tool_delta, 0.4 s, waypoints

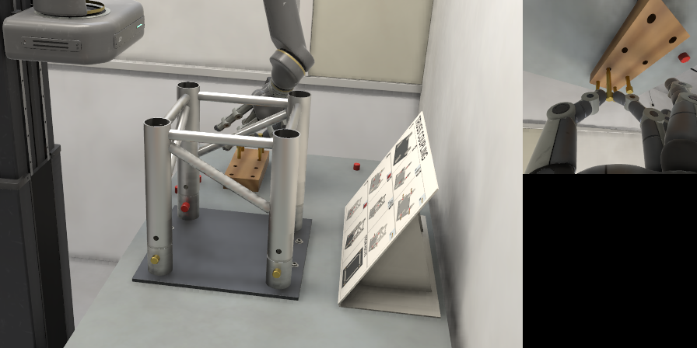R 25 664 1747, -23 85 48, -93 -5 -36, 9, tips 0 -18 175, 30 100 173, 0 15 177, -30 108 170. Base. Camera 775, 2 41 91, 100 -4 0

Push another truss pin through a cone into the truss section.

R491516476506511504491t500520491i500495503m500471485r500501499 B500500500
